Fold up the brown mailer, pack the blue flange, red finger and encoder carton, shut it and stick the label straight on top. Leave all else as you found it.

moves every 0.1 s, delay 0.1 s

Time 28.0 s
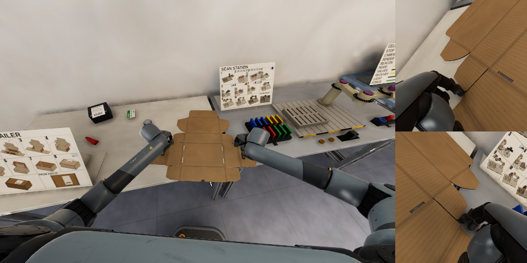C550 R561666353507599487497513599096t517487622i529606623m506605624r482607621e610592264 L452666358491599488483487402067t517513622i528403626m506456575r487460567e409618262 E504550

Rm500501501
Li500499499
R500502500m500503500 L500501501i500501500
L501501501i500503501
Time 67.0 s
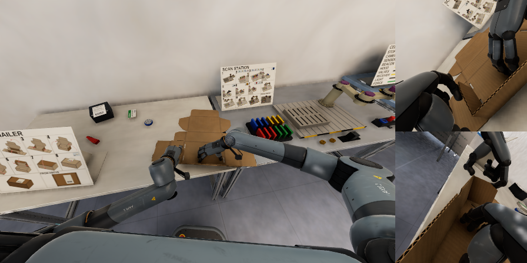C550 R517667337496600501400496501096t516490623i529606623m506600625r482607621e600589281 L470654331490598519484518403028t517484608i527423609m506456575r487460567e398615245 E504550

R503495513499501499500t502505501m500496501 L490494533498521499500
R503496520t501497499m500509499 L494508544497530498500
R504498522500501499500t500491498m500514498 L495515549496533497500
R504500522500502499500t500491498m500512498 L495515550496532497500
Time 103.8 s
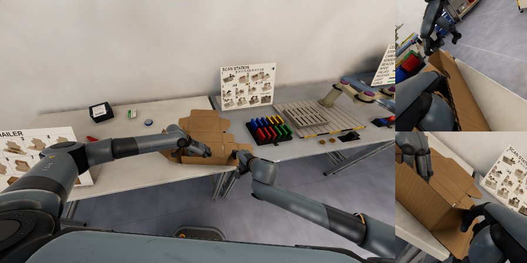C550 R550661328501600507491493599028t518516608i527577609m506544575r487540567e617594239 L499668339502600501400502505084t517507623i528407626m506404624r483402621e406590295 E504550

R476494512499501491500
R473493507499501491500 Lt500493501i500499500
R472495505500500493500 L497513499499500498500t500494501i500499500m500499500
R476498504i500500499 Li500499500
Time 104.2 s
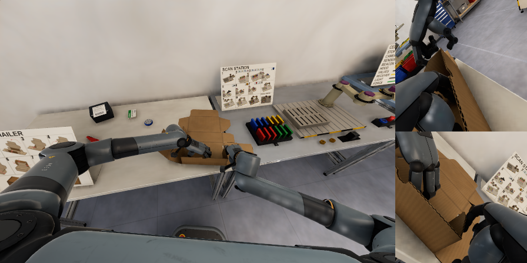C550 R540658332512599507491494599029t518516608i527577609m506544575r487540567e609602249 L499668339502600501400502505085t517507623i528406625m506404624r483402621e406590295 E504550

R483500503e489507512 Lt500495501i500499500
R490501503
Ri500501500 Li500499500
hold
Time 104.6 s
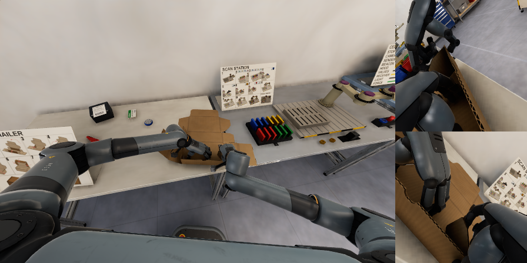C550 R534657333514599507491494599029t517515608i527577608m506544575r487540567e604606255 L499668339502600501400502505086t516507623i528404625m506405624r483402621e406590295 E504550

Ri500501501 Lt500495501
hold
R499501502
hold
R499502503
Rt500501500i500499500
R499502503t499501500
hold
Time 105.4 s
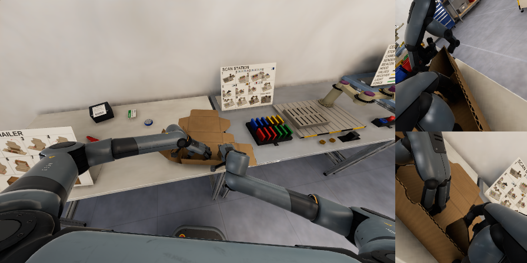C550 R534658333513599507491494599029t517515608i527578609m506544575r487540567e604606255 L499668339502600501400502505086t516507623i528404625m506404624r483402621e406590295 E504550

hold
hold
R498501502i499494500
R496501503499500499500t501500500i499489500
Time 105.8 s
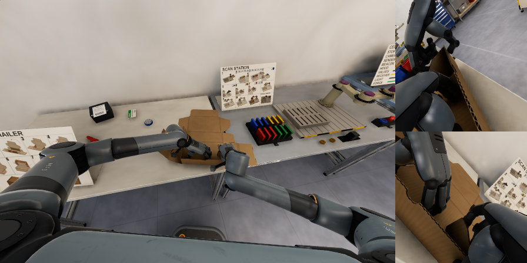C550 R534658333513599507491494599028t517516608i527577609m506544575r487540567e604606255 L499668339502600501400502505086t516507623i528404625m506405624r483402621e406590295 E504550

R494501503i499491500
R493501503499500500500t501509499i500497498m500500499r500500499
R493501503t501517496i500494495m500500497r500500497
R492501503499500500500t502522494i499489493
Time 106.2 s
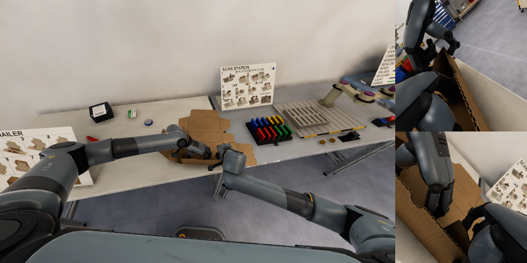C550 R532658333514599506491495599021t517519608i526568608m506544574r487540566e602607256 L499668339502600501400502505086t516507623i528404625m506405624r483402621e406590295 E504550

R493501502t502516495i499489495m500500497r500500497
R494501502498500500500t502516495i499489497m500500497r500500497
R495501502t502514495i499492499m500500497r500500497
R494501501499500500500t503516494i500493499m500500497r500500497
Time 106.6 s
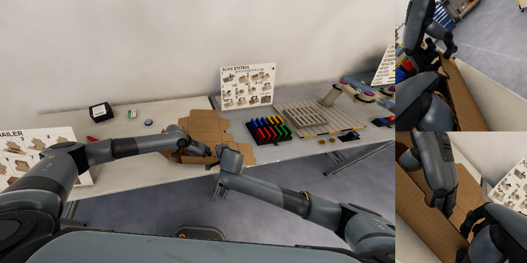C550 R529658333514599504491497600004t517531606i525557603m506545570r487540562e600608258 L499668340502600501400502504087t517508622i528404625m506405624r483402621e405590296 E504550

R494502500t503517492i499490497m500500497r500500497
R493503500t504518491i499488495m500500497
R493503499499499500500i499487494m500500497r500501498
R492503498t504516492i499488495m500500497r500501498 L496512498
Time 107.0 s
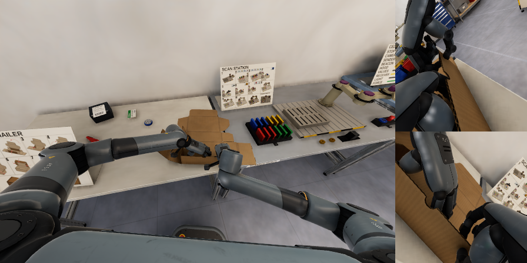C550 R528657333514599504492497600002t516533607i525557606m506545566r487541559e599609258 L499668339502600501400502504087t517509622i528404625m506405624r483402621e405590295 E504550

R492504498t504514493i499490495m500500497
Rt503512494i499492497r500501499
Rt503510495i499494497
R495504500t503508496i499495498r500501499
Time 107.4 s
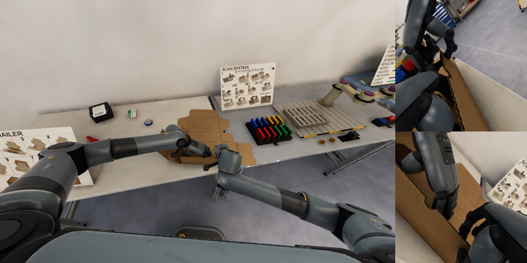C550 R528657332514599504492497600002t515533608i525557607m506545563r487542557e599609258 L498668339502600501400502504087t516509622i528404625m506406624r483402621e405590295 E504550

Rt504506496i500496498
Rt503506497i500497499
Rt502505498
Rt501504499i500498499
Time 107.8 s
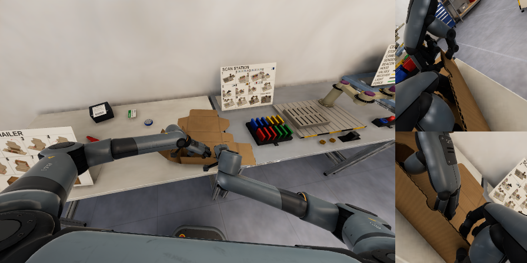C550 R527658331514599504492498600002t517533607i525557608m506545563r486543556e599609258 L499668339502600501400502504087t516509622i528404625m506405624r483402621e405590295 E504550

R498502502t500501500i500499500
Rt500499500i500501500
R500502504t500498500
R501502505t500498500i500502500
R503501505t500498500i500503500
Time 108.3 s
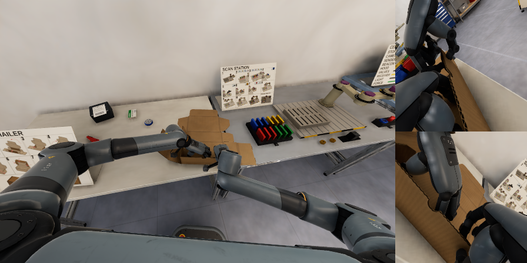C550 R527658332514599504491498600004t517531608i525558608m506545563r486543556e599609258 L499668339502600501400502504087t516508622i528404625m506405624r483402621e406590295 E504550

R504501504501500500500t500494501i501507500m500499502r500499502
R506501503503500500500t500488500i501514500m500500506r500499505
R507501501504500500500t501483499i502520500m500501507r500499505
R508501499504500500500i502518500m500500506r500499506
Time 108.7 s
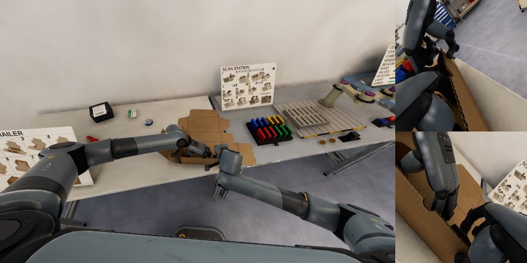C550 R529658333514599506491495599015t517524608i526567608m506544565r487542559e600609257 L499668339502600501400502504087t516508622i528404625m506405624r483402621e406590295 E504550

R509502499505500501500t500494499i500507500m500500505r500499505
R511502498506500501500t499500500i500498501m500499504r500499504
R513502497506500501500t500503499i500494500e512492486
R515502496507500500500t500505499i499493499m500500499r500500499
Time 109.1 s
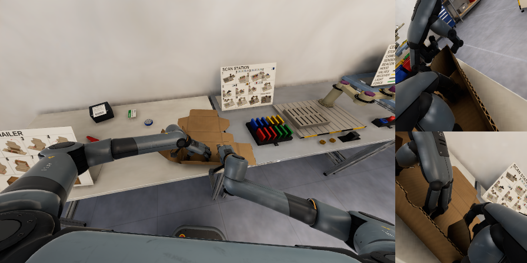C550 R534658331513598515491486599031t517514608i527580609m506544573r487540566e605606250 L499668339502600501400502504087t516508622i528404625m506405624r483402621e406590295 E504550

R516502496507500500500t500506499i499494499m500500497r500500497
R513502497505500501500
R508502499503500501500t500497500i500503501m500500503r500500502
Rt500496501
